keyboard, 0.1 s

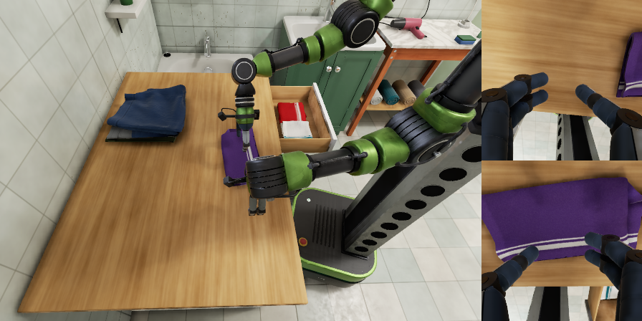R 30 638 598, 0 100 1, -13 -1 99, 55, tips 0 -37 145, 12 35 147, -12 35 147. L 58 616 343, 0 100 0, -6 0 100, 32, tips 0 25 145, 12 -24 147, -12 -24 146. Base. Camera 1564, 3 78 62, 100 -3 0

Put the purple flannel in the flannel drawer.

R> f8 s1 L> f8 w1 x1
